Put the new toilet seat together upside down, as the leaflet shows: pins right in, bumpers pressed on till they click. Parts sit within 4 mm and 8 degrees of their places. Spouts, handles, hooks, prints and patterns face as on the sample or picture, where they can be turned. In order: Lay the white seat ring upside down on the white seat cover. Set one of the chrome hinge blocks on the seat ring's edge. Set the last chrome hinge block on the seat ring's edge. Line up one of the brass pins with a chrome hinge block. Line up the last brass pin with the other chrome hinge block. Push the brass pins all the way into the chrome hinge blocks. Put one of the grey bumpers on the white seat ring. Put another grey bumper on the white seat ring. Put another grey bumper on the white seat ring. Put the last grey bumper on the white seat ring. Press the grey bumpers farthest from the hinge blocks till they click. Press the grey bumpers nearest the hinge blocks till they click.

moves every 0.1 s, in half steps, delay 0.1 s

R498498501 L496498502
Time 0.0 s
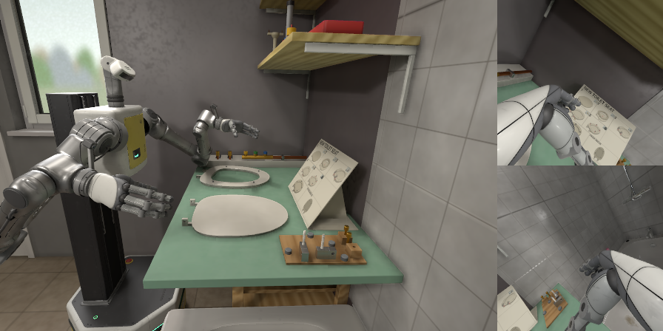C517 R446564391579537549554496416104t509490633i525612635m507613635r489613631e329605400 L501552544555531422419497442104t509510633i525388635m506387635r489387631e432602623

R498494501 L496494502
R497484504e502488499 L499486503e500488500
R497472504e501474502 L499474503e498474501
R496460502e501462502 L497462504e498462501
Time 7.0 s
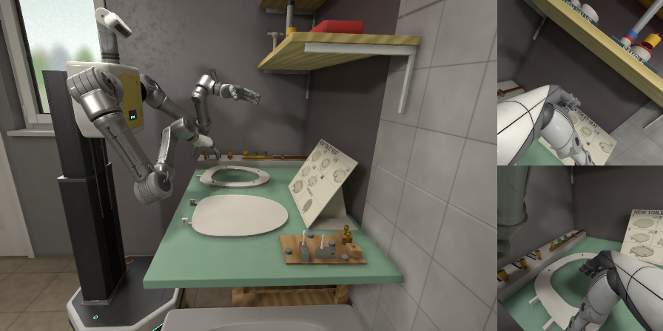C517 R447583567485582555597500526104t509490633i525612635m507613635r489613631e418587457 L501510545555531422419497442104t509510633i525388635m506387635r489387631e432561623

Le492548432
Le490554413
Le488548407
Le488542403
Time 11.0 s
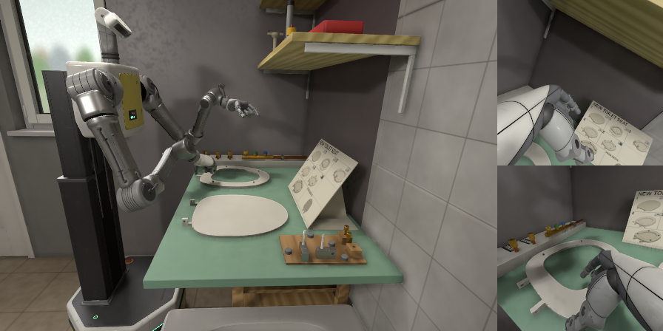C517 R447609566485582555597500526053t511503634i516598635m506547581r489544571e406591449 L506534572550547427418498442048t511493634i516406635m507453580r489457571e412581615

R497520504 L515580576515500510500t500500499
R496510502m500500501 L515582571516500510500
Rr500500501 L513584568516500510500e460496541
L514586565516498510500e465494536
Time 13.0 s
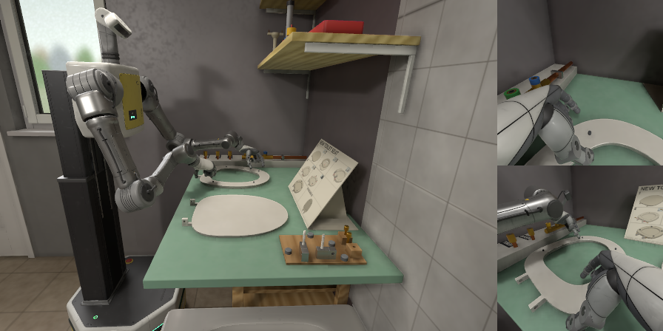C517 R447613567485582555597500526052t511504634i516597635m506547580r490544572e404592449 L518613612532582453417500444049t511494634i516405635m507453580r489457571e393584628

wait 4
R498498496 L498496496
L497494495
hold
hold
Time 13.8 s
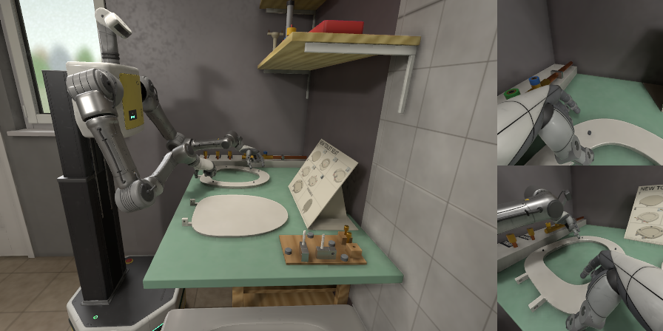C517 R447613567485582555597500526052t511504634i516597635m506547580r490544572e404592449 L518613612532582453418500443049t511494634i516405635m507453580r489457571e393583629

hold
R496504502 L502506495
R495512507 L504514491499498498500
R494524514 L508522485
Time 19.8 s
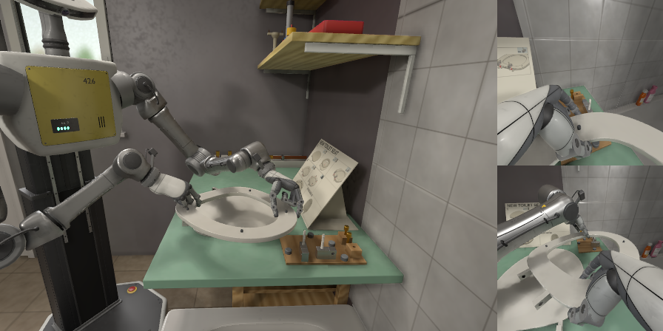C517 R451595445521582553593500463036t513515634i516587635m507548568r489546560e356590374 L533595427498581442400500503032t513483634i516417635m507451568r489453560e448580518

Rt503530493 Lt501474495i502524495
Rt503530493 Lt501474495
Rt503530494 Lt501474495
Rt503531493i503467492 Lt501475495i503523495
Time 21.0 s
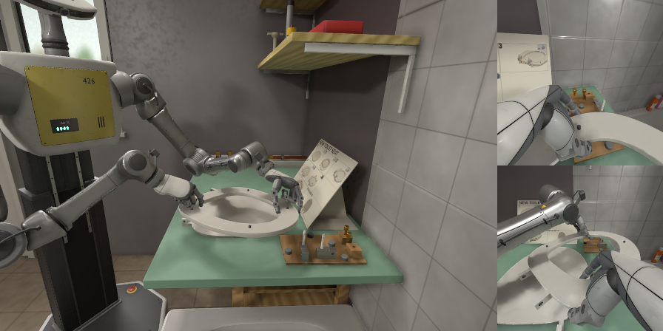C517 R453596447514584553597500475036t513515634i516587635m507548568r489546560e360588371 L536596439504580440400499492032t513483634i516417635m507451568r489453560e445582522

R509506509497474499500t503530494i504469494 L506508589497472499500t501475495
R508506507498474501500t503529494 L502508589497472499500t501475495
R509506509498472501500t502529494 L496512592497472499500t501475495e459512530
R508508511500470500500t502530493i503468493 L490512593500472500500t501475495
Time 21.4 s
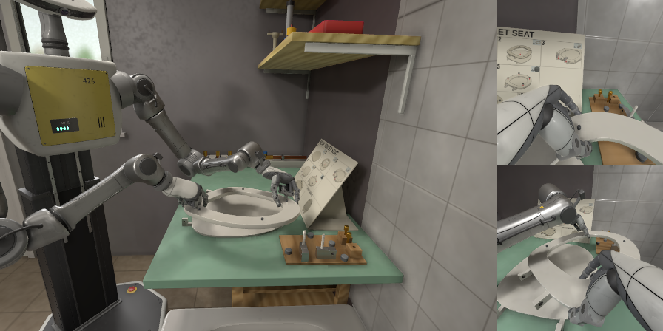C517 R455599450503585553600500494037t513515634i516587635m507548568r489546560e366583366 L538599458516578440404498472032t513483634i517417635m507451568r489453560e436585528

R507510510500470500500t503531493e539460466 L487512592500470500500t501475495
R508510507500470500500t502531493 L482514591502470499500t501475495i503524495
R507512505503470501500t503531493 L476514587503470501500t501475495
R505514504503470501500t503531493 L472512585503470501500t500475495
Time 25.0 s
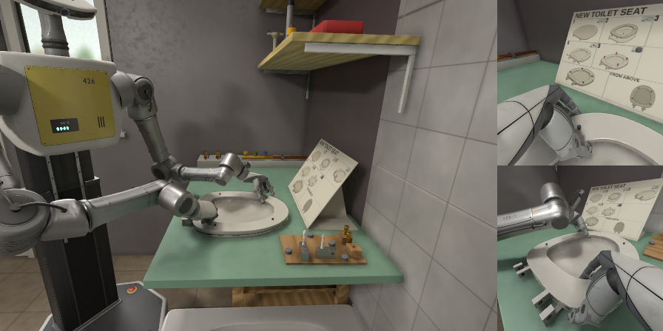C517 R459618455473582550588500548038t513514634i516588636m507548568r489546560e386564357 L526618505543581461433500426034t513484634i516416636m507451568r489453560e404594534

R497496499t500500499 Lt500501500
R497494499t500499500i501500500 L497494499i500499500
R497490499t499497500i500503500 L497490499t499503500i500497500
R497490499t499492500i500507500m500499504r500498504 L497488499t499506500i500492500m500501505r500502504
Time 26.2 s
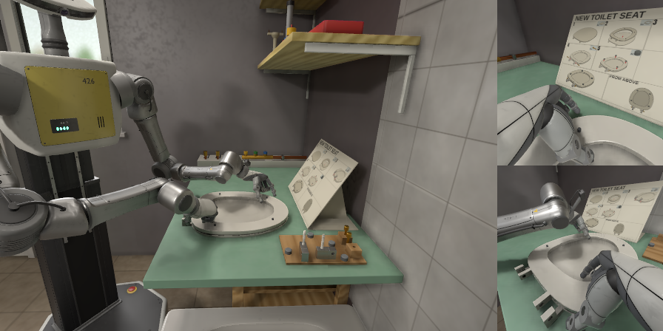C517 R459616454473582550588500548053t511504634i516598636m506547580r489544571e387564356 L526616506543581461433500426049t511494634i516405636m507453580r489457571e404594534

R500470487498504501500 L499472489500502500500
R502458474497510499500t501502500i500499500 L503462476500508500500i500502500e524492508
R506452459495518498500t501505500i500495500 L511458452501516502500t501496500i500505500e540490508
R505452445490524498500t502508500i500492500 L518460432499524503500t501493500i500508500e553488502
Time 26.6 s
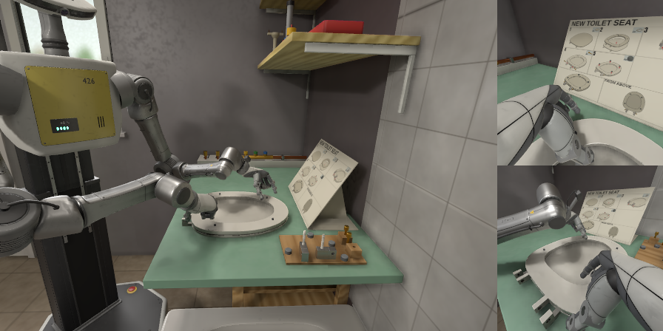C517 R460609450476583550590500543051t511505634i517598636m506547580r489544571e386562353 L526610502541582459430500428048t511494634i516406636m507453580r489457571e407593535

R509460435488530499500t502510500i500490500 L526468412496530502500t502490500i500510500e563488494
R509468430490534498500t502511500i500489500 L531476400496534502500t502491500i500511500e567486490
R509476427492536497500t502510500i500489500 L533486395496538500500t502491500i500511500e567484485
R509482426491538496500t502509500i500489500 L532490393493538499500t501492500i500505500e565482482
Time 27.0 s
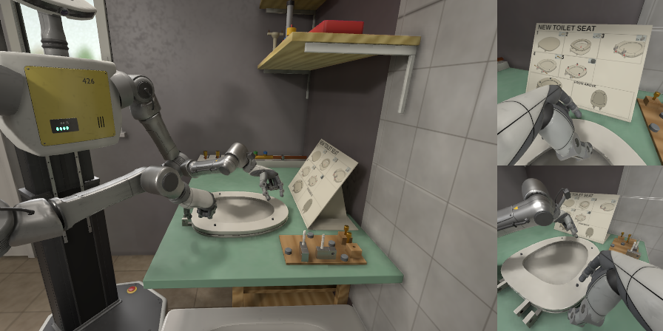C517 R462602437488587548598502522033t513517634i517585636m506547580r489544571e379563347 L532605483530581450416497446031t513483634i516418636m507453580r489457571e418590534

R509486426491538496500t501507501i500495500 L530494394490538498500t501493500i500504500
R509488426494538497500t500502500 L530496394490538498500t500497499i501508498
R509488426496540497500t500509498i501486497m500500499r500500499 L530500394489538497500t500502500i500501500
R509490426496540497500t500500499i500497500m500500501r501500500e469516496 L530504394488536495500t500499500i499500500
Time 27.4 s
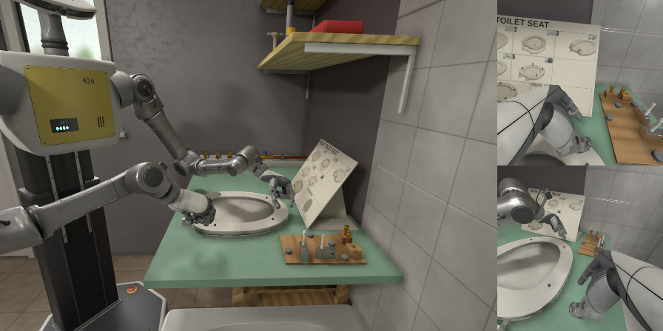C517 R465599421503589545600500494022t514524634i517578636m507547580r489544571e370567345 L538604459515578439404495471020t514476634i517427635m507453580r489457571e431587530

R509492426497538495500t500502500i500497500m500500501 L529508395486534494500t500494499i500504499
R509494426499538494500t500498501i499505501m500500501r500500501 L528512398485532492500t502479495i503519495m500500497r500500497
R509496426500540496500 L524514408486528494500t500499500i500499500m499500500r499500500
R509496426502540495500 L517514421488522495500r500500501
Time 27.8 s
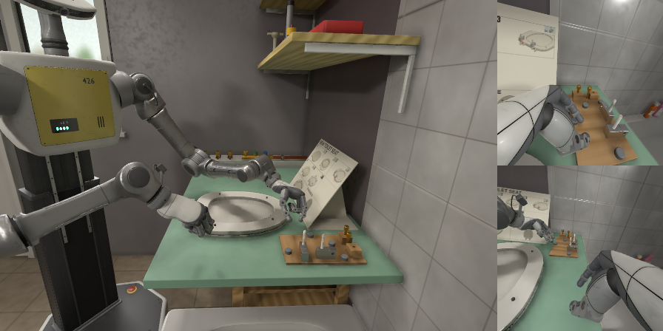C517 R468597404518589541594497466018t515526634i517574635m507547580r489544571e362571345 L544607437501571430400498496004t516465632i518436633m507453578r489456570e443583522

R509496427503538494500 L511514440491516496500i498488503m500500502
R509496426505538493500e480516508 L506512456494510497500
R509498426508538494500 L502508474496504497500
R509500426508538494500 L500504487
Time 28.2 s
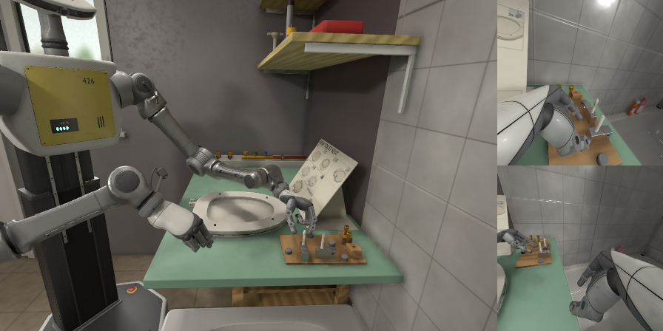C517 R471596388533587537581495441019t515526634i517575635m507547580r489544572e357576347 L546610425495567426400500507019t515474634i517424636m507453580r489457572e450580516

R511498426510538493500 L497502495
R510498425511538492500
R511498422511536492500e491512514
R509502423511534492500e496508509
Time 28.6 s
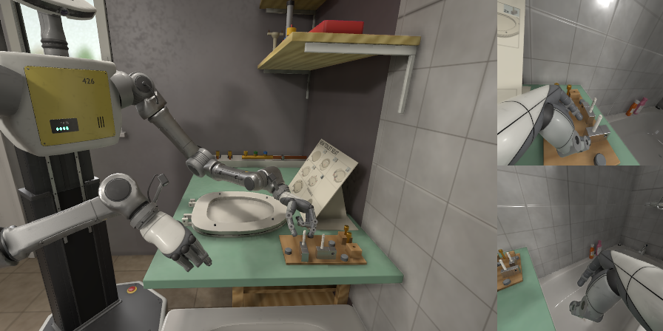C517 R474596372547582533561497421019t515526634i517575635m507547580r489544572e353579350 L546610424495567426400500506019t514474634i517424636m507453580r489456572e450580514

R510500429510528493500
R510500441508520494500
R506498459504512495500
R501498477503508496500
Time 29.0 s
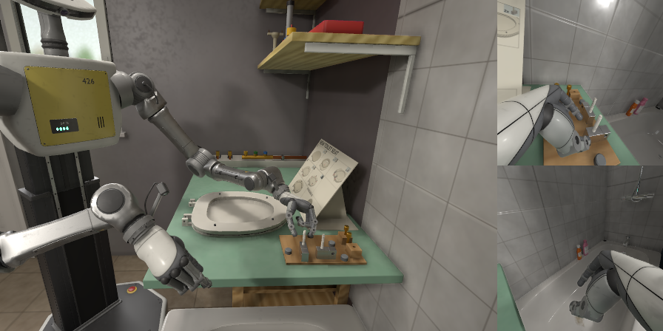C517 R477596358556577530546500411019t515526634i517575635m507547580r489544572e352581351 L546610424496567426400500506019t514474634i517424636m507453580r489456572e450580514

R499500489
hold
hold
L497502495500502500500
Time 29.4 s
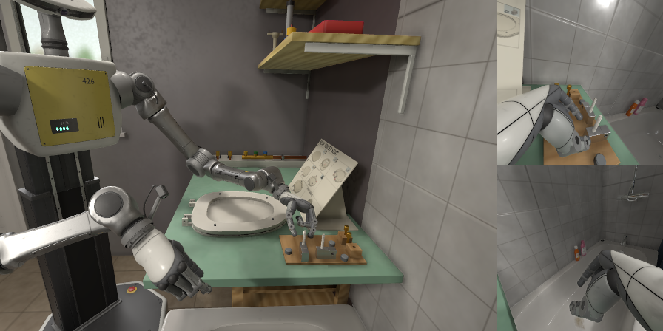C517 R477596356558576529544500410019t515526634i517575635m507547580r489544572e352581351 L546610424496567426400500506019t514474634i517424636m507453580r489456572e450580514

L497510486
L496518475500502500500
L496522471500502500500
L497520472
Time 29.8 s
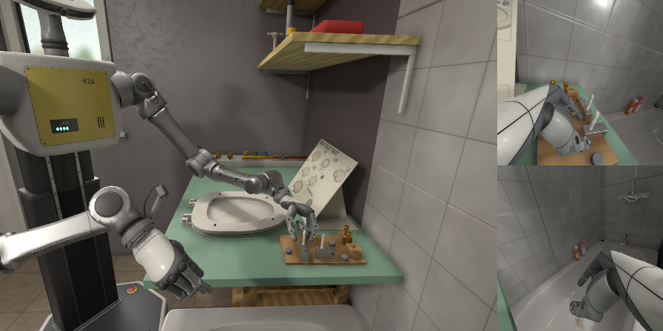C517 R477596356558576529544500410019t515526634i517575635m507547580r489544572e352581352 L546613420494567426400500508019t514474634i517424636m507453580r489456572e450580512

L495516478t500499501i500502500
L495510487t501495501i500506500
L496504493t501492500i500509500
L498500496t502490500i501511500
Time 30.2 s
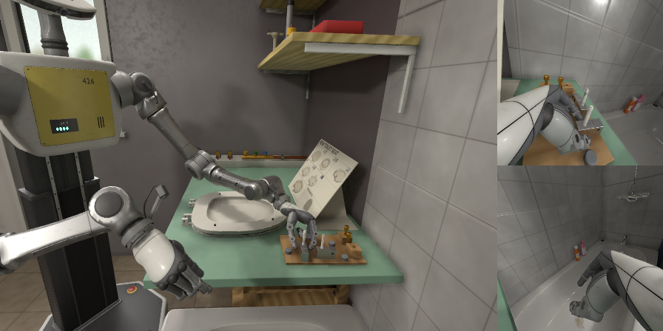C517 R477596356558576529544500410019t515526634i517575635m507547580r489544572e352581352 L545617416494567426400500508015t515472635i517428636m507453580r489456572e450581507

Lt501494500i500506500
Lt500500499
Lt501485495i502516494m500500498r500500498
Lt503471488i505529486m500500496r500500497
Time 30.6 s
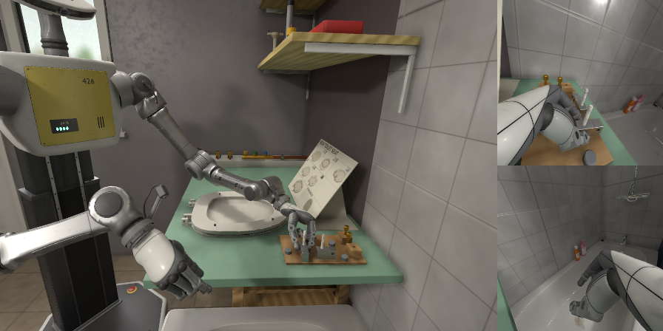C517 R477596356558576529544500410019t515526634i517575635m507547580r489544572e352581352 L545617416494567426400500508008t516467634i517434636m507453580r489456572e450581507

Lt504463483i507536481r500500497
Lt505460480i507537479m500500497r500500497
Lt505459480i506538479m500500497r500500497
Lt505459480i507538478m500500497r500500497
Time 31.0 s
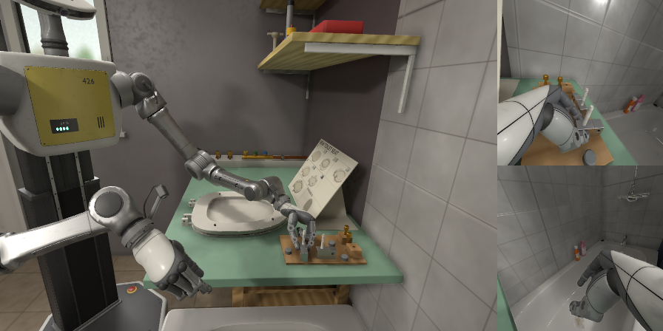C517 R477596356558576529544500410019t515526634i517575635m507547580r489544572e352581352 L545617416494567426400500508004t516465634i518436635m507453576r489456568e450581507

Lt505461481i507538479m500500497r500500497
Lt504464484i506535482m500500497r500499497
L498494501t504466485i506533484m500500497r500499497
L498490501t504468486i506531485m500500497r500499497
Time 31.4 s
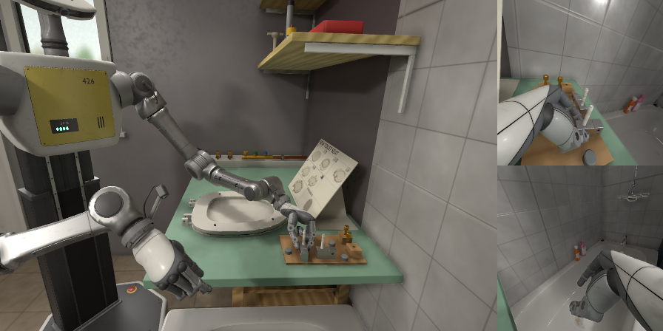C517 R477596356558576529544500410019t515526634i517575635m507547580r489544572e352581352 L545617416494567426400500508005t516465634i518436635m507453572r489456564e450581507

L493478504t504469487i505530485m500500497
L486468507501498502500t503471488i505529487m500499498r500499498
L469458518505492502500t503471488i505528487m500499498
L450456529511488503500t503472489m500499499r500498499e462522522
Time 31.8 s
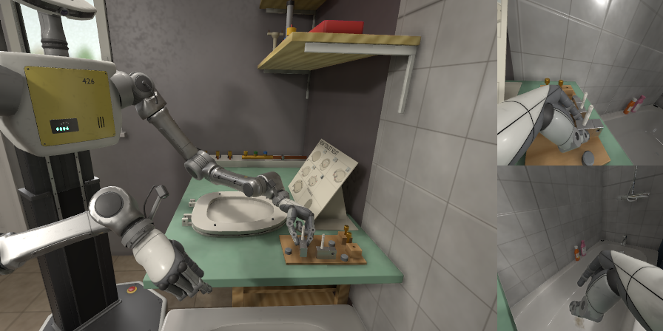C517 R477596356558576529544500410019t515526634i517575635m507547580r489544572e352581352 L544612417495568427400499507005t516465634i518435635m507452569r489455561e450581508

L433462540513480504500t503472489e447530523
L423470547516476505500t503471488i503529486
L419478552519472506500t504470488
L419482552521468505500t504470488i504530486
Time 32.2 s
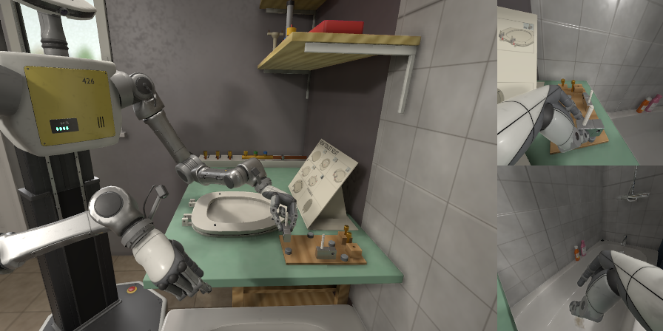C517 R477596356558576529544500410019t515526634i517575635m507547580r489544572e352581352 L530606427503575434400497491005t516465634i519435636m507452568r489453560e438587513

L419486549520466503500t504469487i503531485
L419488547517466502500t504469487
L419492547516466501500t504469487i506530486
L419494549516466501500t504469487e434520487
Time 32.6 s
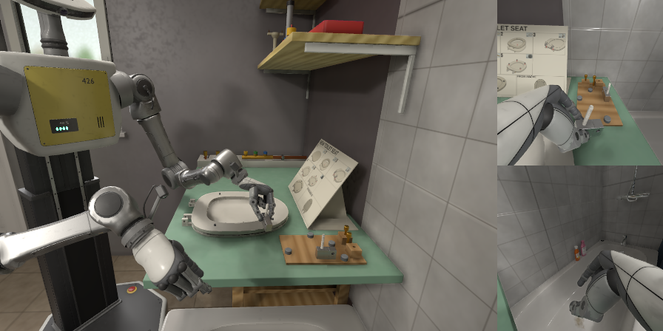C517 R477596356558576529544500410019t515526634i517575635m507547580r489544572e352581352 L515603438517583447406498466005t516465634i518435635m507452568r489453560e423594512

L419494549516464501500t504469487e451512505
L419494549513464500500t504469487e458506515
L419496549512464496500t504469487e465504523
R498498501 L419500549511464494500t504469487e464504521
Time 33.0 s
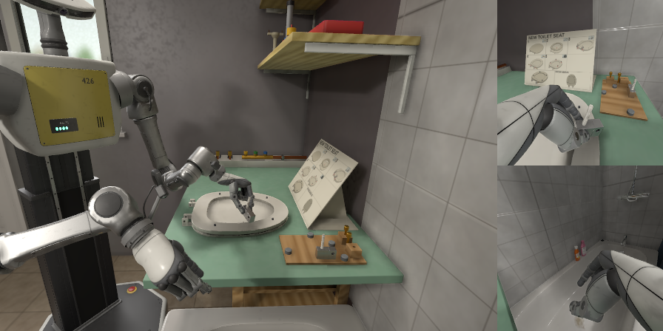C517 R477596356558576529544500410019t515526634i517575635m507547580r489544572e352581352 L499602449530587461418503443005t516465634i517436635m507452568r489453560e410597513

L419500549511464494500t504469487e453506509
L419500547510464493500t504469487e440506497
L419502547509464491500t504469487e432504495
L419502549506464490500t504470487e428502497
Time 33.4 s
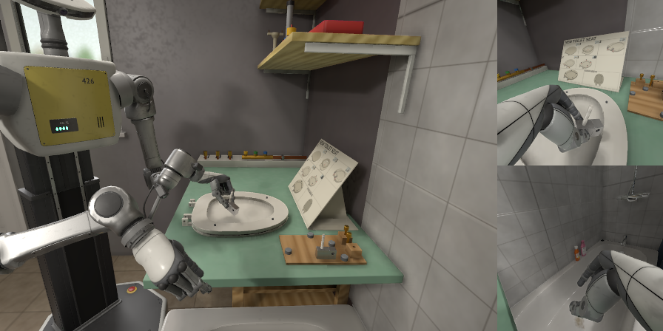C517 R477596356558576529544500410019t515526634i517575635m507547580r489544572e352581351 L483602460544587477436512424005t516465634i517436635m507452568r489453560e399598516

L419502549505462488500t504470487e414500491
L419504549504464487500t504469487
L419506549503464485500t504469487
L421508548503464485500t504469487
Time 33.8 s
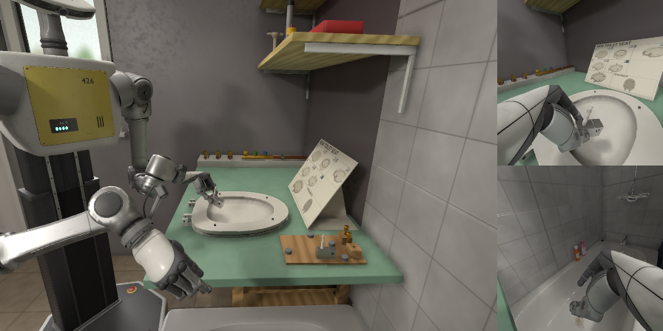C517 R477596356558576529544500410019t515526634i517575635m507547580r489544572e352581352 L467602472556583492459519411005t516465634i517436635m507452568r489453560e382598516

L422510550502466483500t504469487e427484511
L421512548500468482500t504469487e429480519
L420514551499468480500t504469487e430476521
L422516550498468479500t504469487e416470508
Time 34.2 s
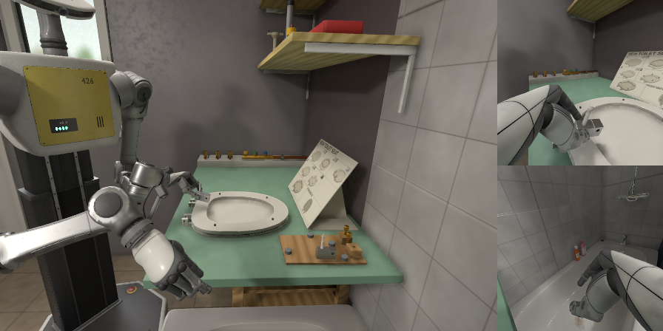C517 R477596356558576529544500410019t515526634i517575635m507547580r489544572e352581352 L451604482566575507485522404005t516465634i517436635m507452568r489453560e365595519

L427518547499474480500t504469487e407464499
L435520541499480485500t504469487
L448522534499486489500t504469487
L464520526499490494500t504469487e485488524
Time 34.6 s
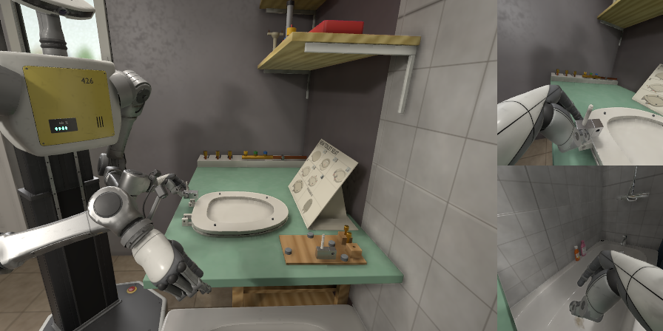C517 R477596356558576529544500410019t515526634i517575635m507547580r489544572e352581352 L437607492573566518505522402005t516465634i517436635m507452568r489453560e348588522

L479514516t504469487e501496520
L489510508499498498500t504469487
Lt504469487
Lt504469487
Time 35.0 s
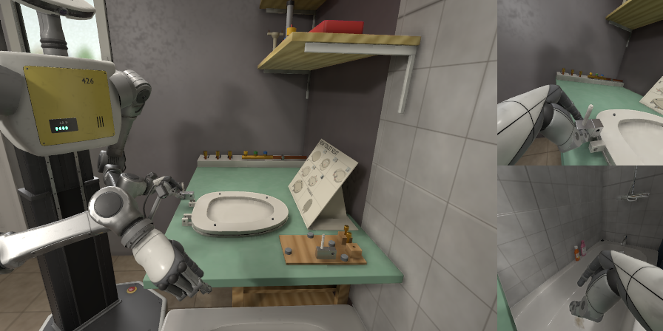C517 R477596356558576529544500410019t515526634i517575635m507547580r489544572e352581352 L433610495575564520508521403005t516465634i517436635m507452568r489453560e345585526

Lt504469487
Lt504469487
Lt504469487
Lt504469487
L499500503t504469487
Lt504469487
L499500503t504469487
Lt503469488
Lt503469488
Lt503469487
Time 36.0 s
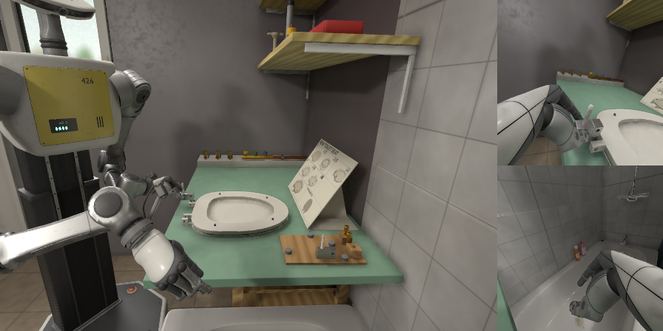C517 R477596356558576529544500410019t515526634i517575635m507547580r489544572e352581352 L433610495574564520508521403005t516465634i517436635m507452568r489453560e345585526

L499500503t504469487
L500504500504502500500t503470487i506529486
L500506500506504499500t503470487
L500508500506506499500t503470487
L498508501t503469487i506530485
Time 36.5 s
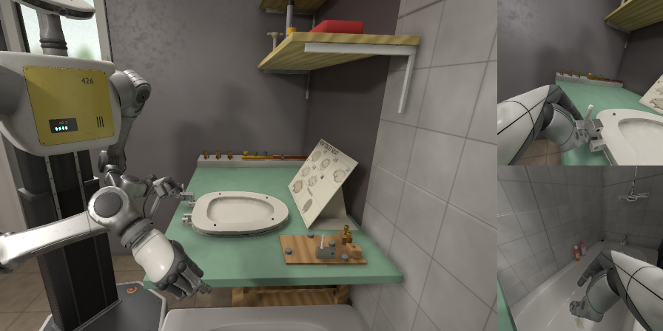C517 R477596356558576529544500410019t515526634i517575635m507547580r489544572e352581352 L434611495575563521507523403005t516465634i517436635m507452568r489453560e346586526

L498508501t503468487i506531485
L500506500498500501500t503467486i506532484
L499502498496500500500t503467486
L498500501491500500500t504468486
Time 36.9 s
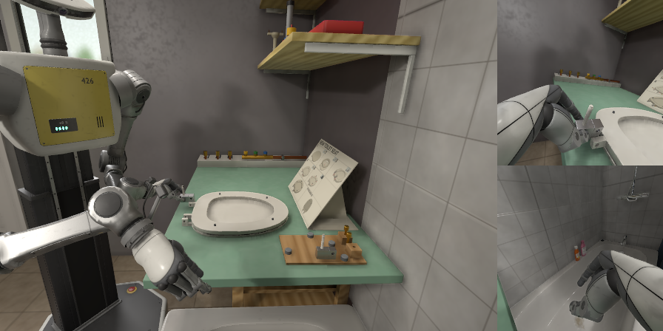C517 R477596356558576529544500410019t515526634i517575635m507547580r489544572e352581352 L434613495575563520505525403005t516465634i517436635m507452568r489453560e346586527

L497502504486500498500t503468486
L498504505481500499500t503468486
L499506507479500499500t503468486
L497508508479500499500t503468486
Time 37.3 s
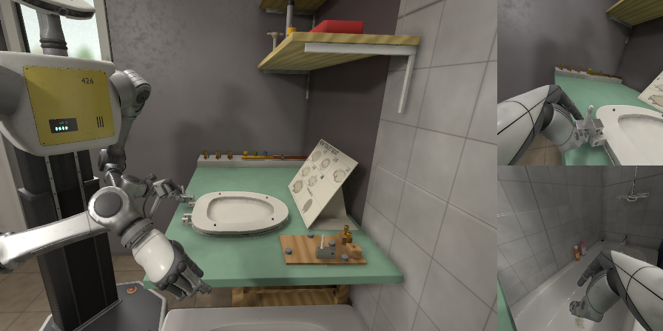C517 R477596356558576529544500410019t515526634i517575635m507547580r489544572e352581352 L434613495576564514506515401005t516465634i518436635m507452568r489453560e344584529

L497512508481500499500t503468486
L498516505486500498500t504468486
L498522505493500499500t504468486
L499522503t504468486e506502508
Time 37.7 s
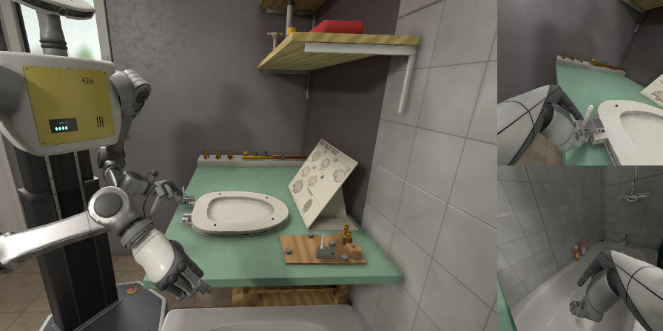C517 R477596356558576529544500410019t515526634i517575635m507547580r489544572e352581352 L434616496576565506506502400005t516465634i518436635m507452568r489453560e342582532

L499514503498500501500t504468486
L499508503t504468486
Lt504468486
Lt504468487i505531485
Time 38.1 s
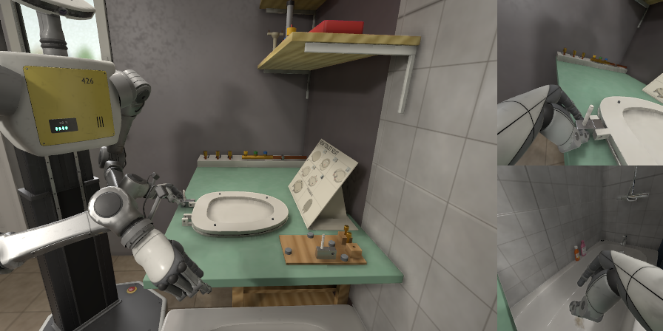C517 R477596356558576529544500410019t515526634i517575635m507547580r489544572e352581352 L434620496576565505506500400005t516465634i518436635m507452568r489453560e343582533

Lt504468486
Lt504468486
L498502501t502483495i503517494
Lt500499500i501500500
Lt500501500
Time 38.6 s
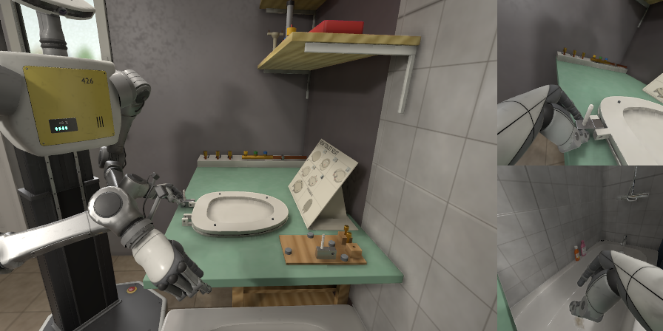C517 R477596356558576529544500410019t515526634i517575635m507547580r489544572e352581352 L434620496576565505506500400006t516465634i518435635m507452568r489453560e343582533

Li499500500
Lt500501500i499500500
Li500499500
Lt499504499i500496499m500500501
Lt499508500i500491499m500500502r500502505
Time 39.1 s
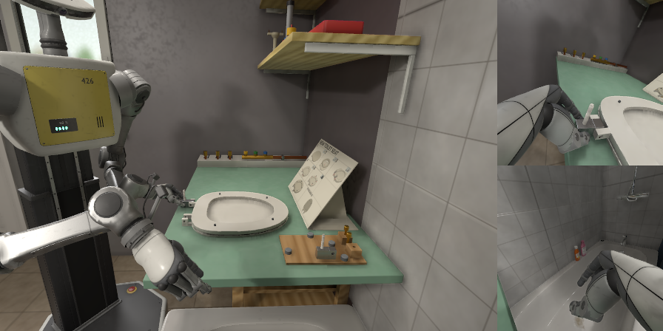C517 R477596356558576529544500410019t515526634i517575635m507547580r489544572e352581352 L434620496576565505506501400009t516468634i517433636m507452568r489453560e343582532

Lt499506500i499493500m500502508
Lt500503500m500502508r500501506
Lm499501508r500501506
L496496502t500499500m499499505r500501505
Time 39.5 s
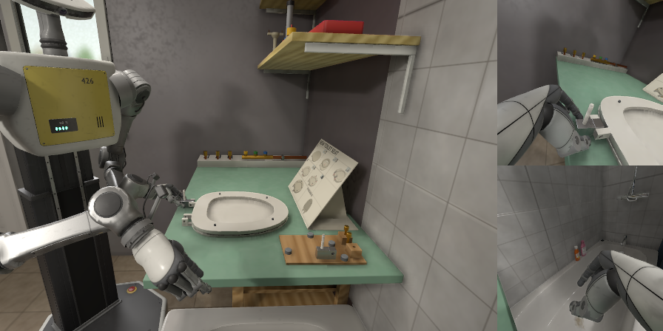C517 R477596356558576529544500410019t515526634i517575635m507547580r489544572e352581352 L434620496576565505506501400019t515474634i517425636m507454575r489455565e343582532

L494492501m500500502r500501504
L487484500m500499502r500501502
L477474499
L472460499503502501500
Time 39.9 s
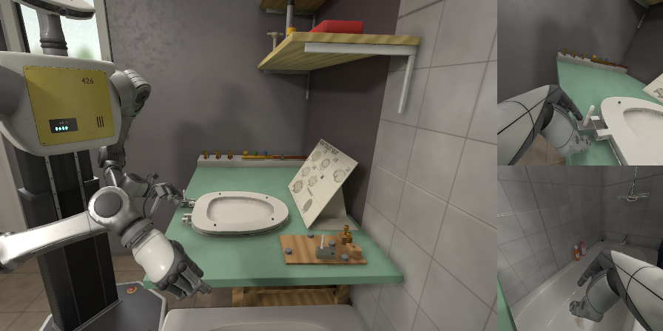C517 R477596356558576529544500410019t515526634i517575635m507547580r489544572e352581352 L432618496576565505506500400018t515473634i517425636m507453579r489456571e342582533

L474442498507504501500
L487428496513508502500i500502499e494496501
L504418491518512504500t500495499i500507498m500500499r500500499e512510496
L527418486523516506500t500500501i499501500m500501500r500500501e530524484
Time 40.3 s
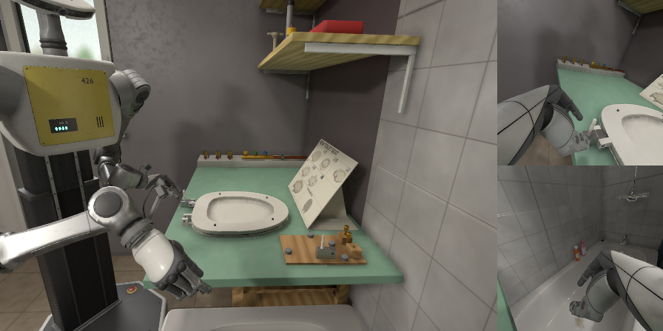C517 R477596356558576529544500410019t515526634i517575635m507547580r489544572e352581352 L428607495575566505502505400018t515473634i517425635m507453580r489457571e338579533

L545422479526518507500t500496500i500503500r499500500e546536471
L558434472529520508500t500489498i501510498m500500497r500499498e561546461
L568444467529520508500t500501500i500499500m500499500r500499500e573550455
L578458464529520508500r500500501e584548454
